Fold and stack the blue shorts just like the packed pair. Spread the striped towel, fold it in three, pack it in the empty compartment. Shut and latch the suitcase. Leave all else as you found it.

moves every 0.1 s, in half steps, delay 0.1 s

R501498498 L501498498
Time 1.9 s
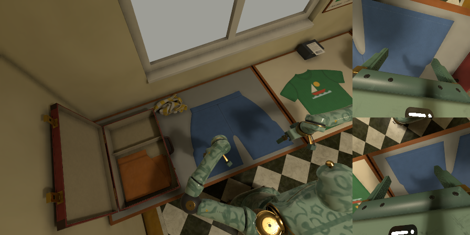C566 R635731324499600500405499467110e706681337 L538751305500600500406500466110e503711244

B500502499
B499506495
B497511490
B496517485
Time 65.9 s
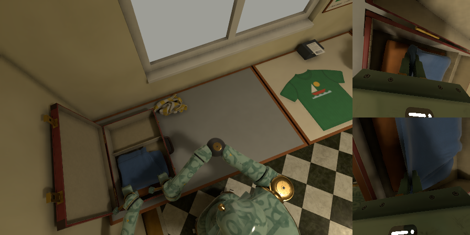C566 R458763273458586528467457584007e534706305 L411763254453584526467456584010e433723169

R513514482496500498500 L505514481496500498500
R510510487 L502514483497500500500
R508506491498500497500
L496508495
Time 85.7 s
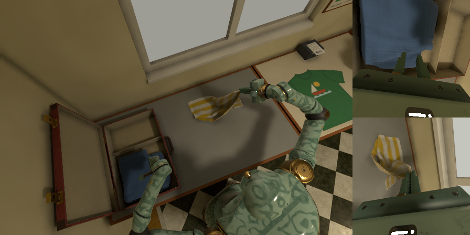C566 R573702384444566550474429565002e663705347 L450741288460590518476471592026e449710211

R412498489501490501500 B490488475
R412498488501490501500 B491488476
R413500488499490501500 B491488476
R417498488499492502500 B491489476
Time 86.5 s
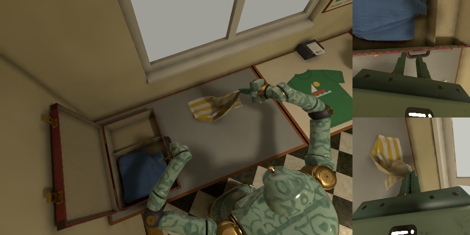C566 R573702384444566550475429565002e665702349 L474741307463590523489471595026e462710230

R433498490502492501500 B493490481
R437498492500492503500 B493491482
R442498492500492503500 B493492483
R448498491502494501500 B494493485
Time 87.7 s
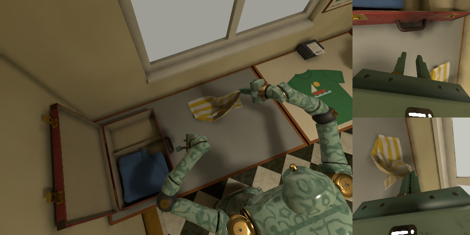C566 R574701384444566550475429565002e666700343 L496741319466590528500471596026e476710246

hold
hold
hold
hold
hold
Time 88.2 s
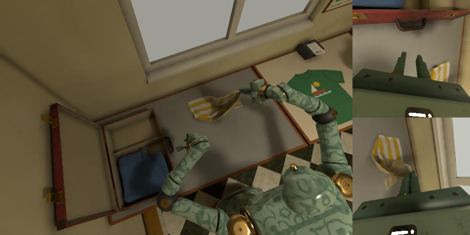C566 R573702384444566550475429565002e666699343 L496741320466590528500471596026e476710246

hold
hold
hold
hold
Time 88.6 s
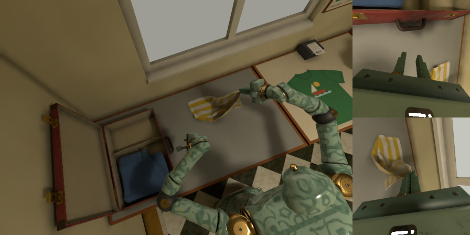C566 R573702384444566550475429565002e666699343 L496741320466590528500471596026e476710246

hold
hold
R499492497 L505496499502498497540
R497484494 L511492497503498490540
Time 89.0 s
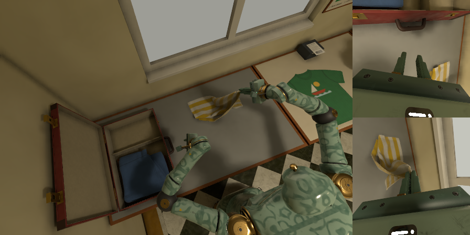C566 R573702384444566550475429565002e666699343 L496741320466590528500471596026e476710246

R494474490 L516490496505496484524
R494466490503502499500 L521488496507496481500
R494462490 L525484496506494478500
R495460488503502499500 L528482495507494476500
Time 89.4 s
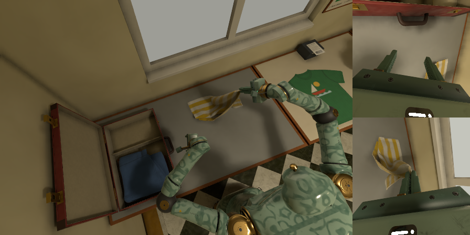C566 R572697383444566551475428565002e664696342 L499740319474592530494468594070e476709245

R496458486 L528480495508492475500
R496456486502502501500 L529480494509492473500
R499456486504502500500 L528480495509494473500
R501458487 L530480496508494475500
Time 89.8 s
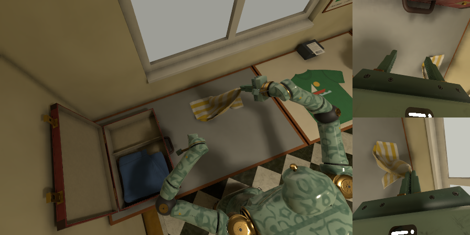C566 R571689381445565552475428564002e662690341 L505736319489593534483464592070e475709242

R501458487 L530480497508494475500
R502458485502500501500 L530478497509494473500
R502458485503502499500 L530478497509492473500
R504458486503502499500 L530476496508492475500
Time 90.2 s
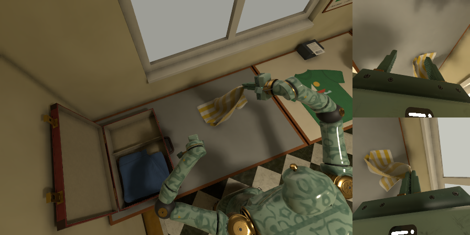C566 R571680378445564554475426563002e661684339 L511732318506592540472463589070e474709239

R506460485 L529476498508494475500
R506460485502502501500 L529478498506494474500
R505460484504502500500 L529476498507494472500
R505460484 L529474498509494473500
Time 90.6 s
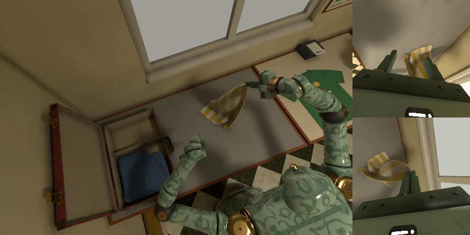C566 R572672375446564555476426562002e660678336 L517727318520587546460465585070e474710236

R507458483503502499500 L527474497510494476500
R510460483 L530476497508492475500
R512462484503502499500 L530474497508492475500
R514460485503502499500 L529474498509494473500
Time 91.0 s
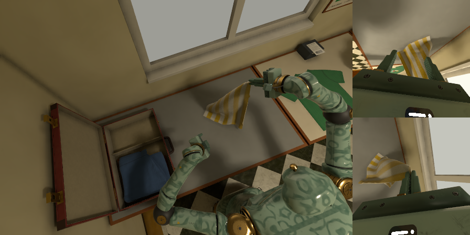C566 R574663372447563557476425561002e659673333 L523722318534578552449468580070e473711233

R515460483503504499500 L528472500509494473500
R515460483503504499500 L529472498508494475500
R519460483504504498500 L529470498508494475500
R522460483 L529470498509494473500
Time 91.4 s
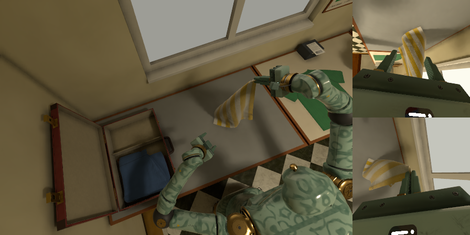C566 R576655368449563559477424561002e659667330 L529716318545568559440475576070e473712230

R523462481503502499500e504480486 L528470500509494473500
R523462484503502499500 L528470500508494475500
R526462483503504499500 L528470500508492475500
R527462481503504499500 L527470497509492473500
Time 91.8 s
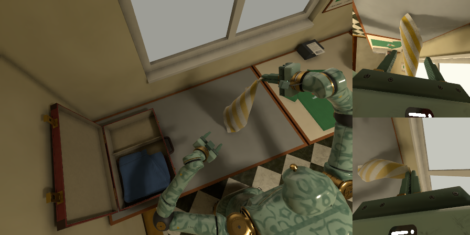C566 R581647365450562561477423560002e660662326 L535710318554554565432483571070e472713227

R527460481503502499500 L527468497509494473500
R529462482503502499500 L526468499508494475500
R528466484503504499500 L525470501507494476500
R526470483 L523474500508494479500
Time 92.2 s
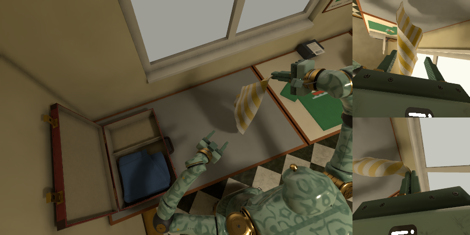C566 R587639361452561563477422559002e663657322 L540704318559539571426493566070e472714225

R518474485503502499500 L517478498506496482500
R513482489 L513484498504498489500
R507490495 L505492499503498495500
hold
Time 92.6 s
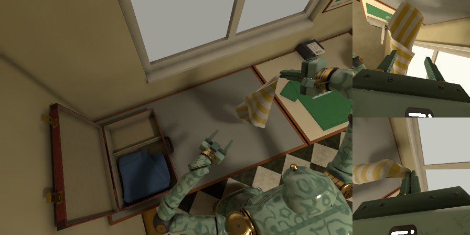C566 R591634358453561564478422558002e664654318 L544699318561529574423499564070e472715225

hold
hold
hold
hold
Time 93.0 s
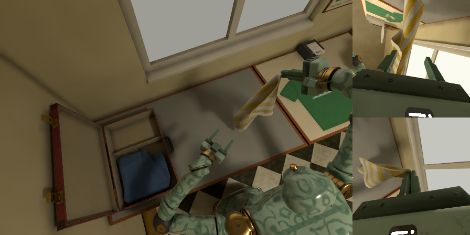C566 R591634358453561564478422558002e664654318 L544699318561528574423500563070e472715225

R504500498
hold
hold
hold
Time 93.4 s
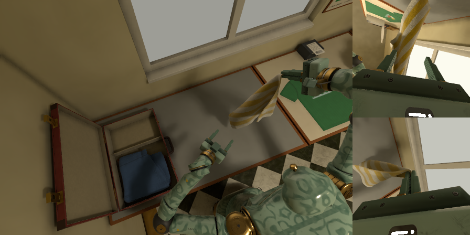C566 R592634358453561564478422558002e665654318 L544699318561528574423500563070e472715225

hold
hold
E499498
E493481
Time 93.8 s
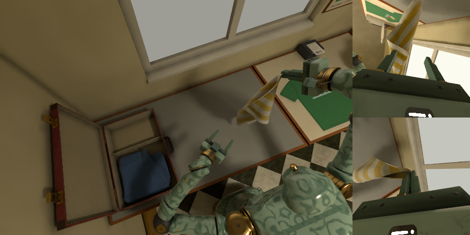C566 R592634358453561564478422558002e665654318 L544699318561528574423500563070e472715225

E483452
E473422
E468407
E471416
